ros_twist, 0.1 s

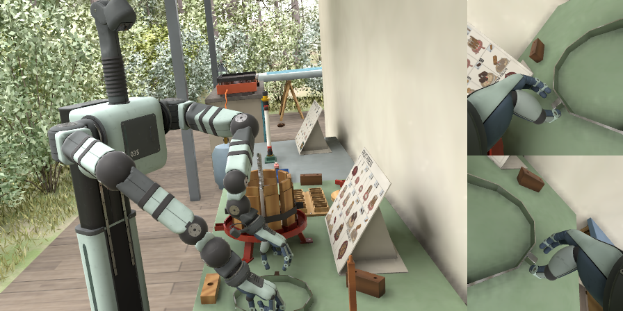R 637 -159 41, -4 10 -99, 92 40 0, 36, tips 12 15 104, 20 64 106, 5 63 105, -8 34 55. L 542 55 42, 4 -8 -100, -92 -40 0, 36, tips 13 -15 105, 20 -64 105, 6 -64 105, -9 -34 56. Base. Camera 1213 -999 686, -58 78 -24, 81 57 -10

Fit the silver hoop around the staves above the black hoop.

right_twist: {linear: {x: 0.001, y: 0.013, z: -0.003}, angular: {x: 0.00, y: 0.00, z: 0.00}}
right_gripper: {position: 0.036}
right_thumb: {thumb_x: 0.000, thumb_y: 0.000, thumb_z: 0.000}
right_index: {index_x: 0.000, index_y: 0.000, index_z: 0.000}
right_middle: {middle_x: 0.000, middle_y: 0.000, middle_z: 0.000}
right_ring: {ring_x: 0.000, ring_y: 0.000, ring_z: 0.000}
left_twist: {linear: {x: 0.008, y: 0.009, z: 0.002}, angular: {x: 0.00, y: 0.00, z: 0.00}}
left_gripper: {position: 0.036}
left_thumb: {thumb_x: 0.000, thumb_y: 0.000, thumb_z: 0.000}
left_index: {index_x: 0.000, index_y: 0.000, index_z: 0.000}
left_middle: {middle_x: 0.000, middle_y: 0.000, middle_z: 0.000}
left_ring: {ring_x: 0.000, ring_y: 0.000, ring_z: 0.000}
cmd_vel: {linear: {x: 0.000, y: 0.000}, angular: {z: 0.00}}
